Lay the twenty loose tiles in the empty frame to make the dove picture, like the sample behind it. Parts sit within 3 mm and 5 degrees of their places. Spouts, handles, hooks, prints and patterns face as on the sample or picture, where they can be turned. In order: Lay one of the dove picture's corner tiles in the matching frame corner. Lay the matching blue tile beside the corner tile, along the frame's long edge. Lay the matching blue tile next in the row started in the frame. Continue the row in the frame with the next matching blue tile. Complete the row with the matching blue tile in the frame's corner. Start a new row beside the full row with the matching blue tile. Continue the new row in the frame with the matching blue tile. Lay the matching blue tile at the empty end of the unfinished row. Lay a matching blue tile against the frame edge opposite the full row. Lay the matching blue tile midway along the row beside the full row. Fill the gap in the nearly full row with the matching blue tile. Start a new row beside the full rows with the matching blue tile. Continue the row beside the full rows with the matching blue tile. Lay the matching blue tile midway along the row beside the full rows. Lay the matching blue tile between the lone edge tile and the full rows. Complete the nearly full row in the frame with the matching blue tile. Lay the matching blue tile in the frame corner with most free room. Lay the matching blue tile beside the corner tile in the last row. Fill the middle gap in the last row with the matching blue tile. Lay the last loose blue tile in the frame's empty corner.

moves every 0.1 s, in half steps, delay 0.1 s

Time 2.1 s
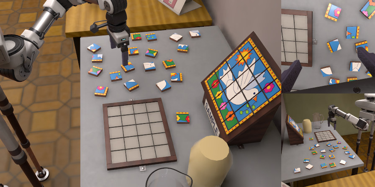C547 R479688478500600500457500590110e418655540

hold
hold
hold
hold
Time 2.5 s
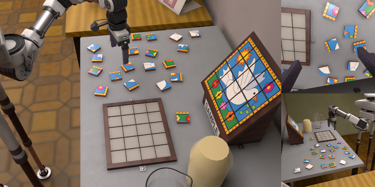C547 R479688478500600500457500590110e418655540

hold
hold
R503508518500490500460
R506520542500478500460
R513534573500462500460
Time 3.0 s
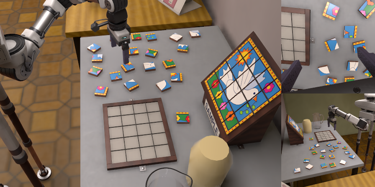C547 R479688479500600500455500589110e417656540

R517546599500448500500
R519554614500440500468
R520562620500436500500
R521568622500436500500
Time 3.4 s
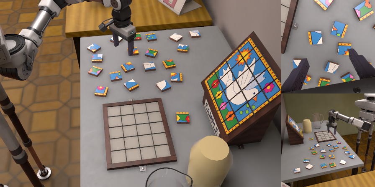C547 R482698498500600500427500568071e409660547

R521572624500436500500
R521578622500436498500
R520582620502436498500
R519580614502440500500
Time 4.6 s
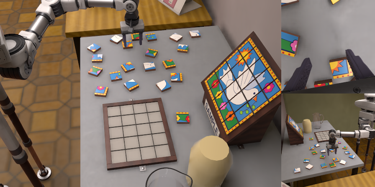C547 R491730548500600500401500483068e400675555

hold
R482496529
R466494556
R461498565
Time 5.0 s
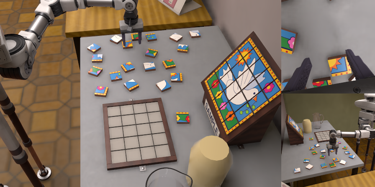C547 R488730552500600500401500483068e399675555

R468504555
R481504533
hold
hold
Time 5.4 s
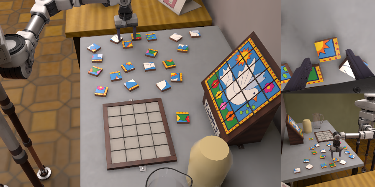C547 R483730562500600500401500484068e392676557

hold
R500524500500500502497
R502544500
R502548500
R502534498
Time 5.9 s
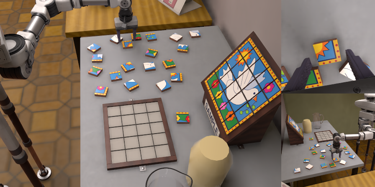C547 R483735562499600500401499483068e392678557

R500520498
R500510500
hold
hold
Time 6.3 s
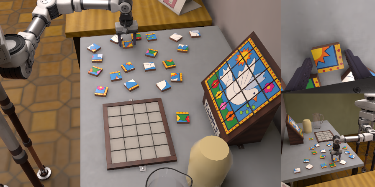C547 R483740561499600500401499484065e392680558

R500500500502500500481
hold
hold
hold
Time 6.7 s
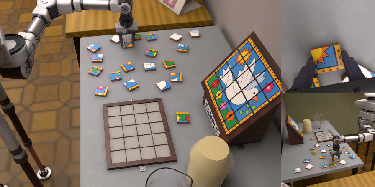C547 R483740561499600501401499484050e392680558

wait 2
R500478500
R499460496500502498500
R503458481500508500500
R510470460500516500500
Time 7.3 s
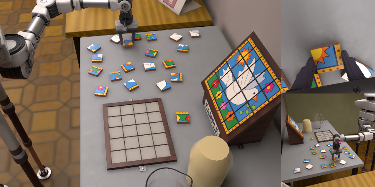C547 R483736561500600501401500484050e392678557

R521478428500530500500
R528482403498542500500
R531484386500548502500
R532486380500550500500
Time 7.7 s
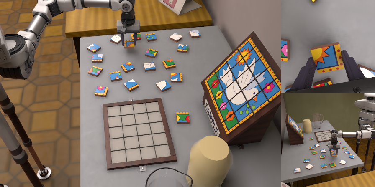C547 R487731547500600500400500505050e396675556

R532490378500552500500
R534494377498552500500
R534496377498550500500
R534500377500550500500
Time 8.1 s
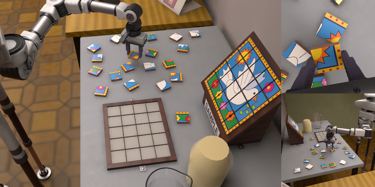C547 R494728521500600501409499541050e408674552

R534500377500552500500
R534502377500552500500
R534502379498552500500
R534504379498550498500
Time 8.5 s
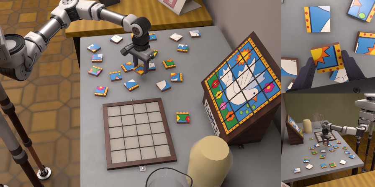C547 R502728492499600501435499576050e428675540

R532504378498550498500
R532506380500550500500
R531508388500548500500
R527510401500542498500
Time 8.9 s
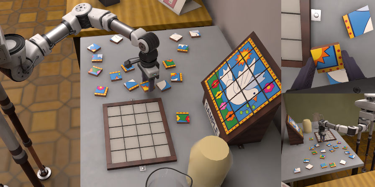C547 R509730466499600500467499594050e444676526

R519510428500530498500
R513508453500520500500
R507506479
hold
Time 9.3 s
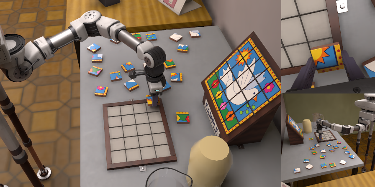C547 R512732452499600501487499599050e450677517

R500500500498500498500
hold
R500500500500500500500
R500502500
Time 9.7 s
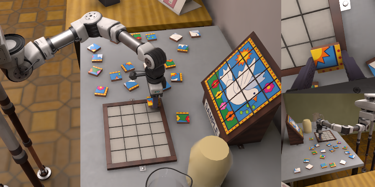C547 R512732452500600500487500599050e450678518

R497512496
R495522493
R495524493
R497520496
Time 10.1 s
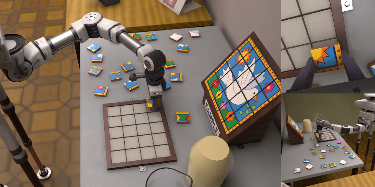C547 R512734451500600500487500599050e450679518

R500512500
R500508500502500500510
R500504500502500500509
hold
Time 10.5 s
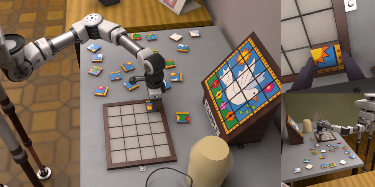C547 R512738450500600501487499599050e450680517

hold
hold
hold
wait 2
R500484500
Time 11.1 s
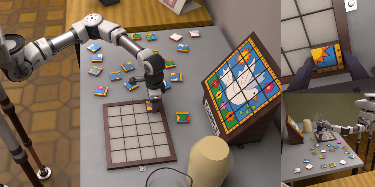C547 R512737450500600501487499599059e450680517

R502470502500498500500
R508466515500488500500
R519470531500472500500
R537476557498450500500
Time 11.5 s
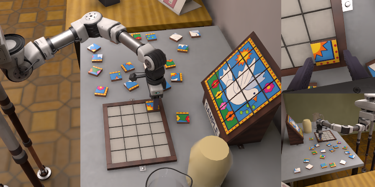C547 R513732453500600501481499598059e450678517

R552482577498432500500
R561490592500420500500
R561496596500416500500
R563500598500414500500
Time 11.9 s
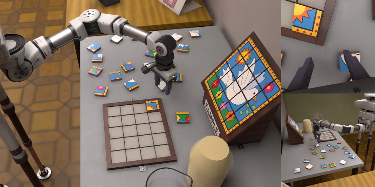C547 R526728472500600500429500571059e448676519

R563502598500414500500
R558506590500420500500
R553510579500430500500
R539512559500448500500
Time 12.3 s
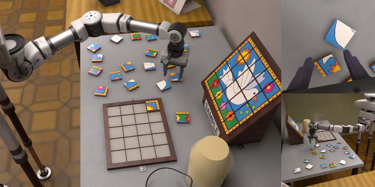C547 R538730491499600499402499519059e451677515

R526512537502468498500
R513508516502484498500
hold
hold
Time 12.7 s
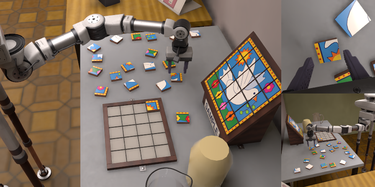C547 R542731496500600500400500503059e452678513

hold
hold
R500520500
R500538500
R500542500
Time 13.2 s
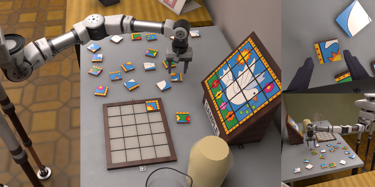C547 R542732496500600500400500504059e452679514

R500532502
R498518502
R500508500
hold
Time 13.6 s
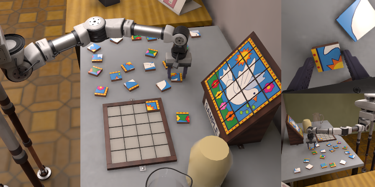C547 R541739496500600500400500504059e452682515

R500502500
R500502500500500500487
R500500500
hold
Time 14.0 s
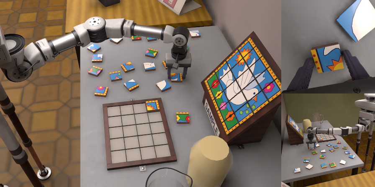C547 R541740496500600500400500504059e452682515

hold
hold
hold
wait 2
R500480500
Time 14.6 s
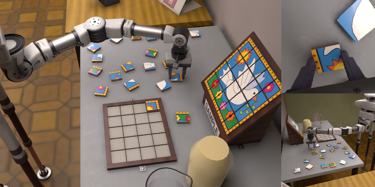C547 R542740496500600500400500504050e452682515

R498460498
R491454483
R483464466500498500500
R473474439500496500500
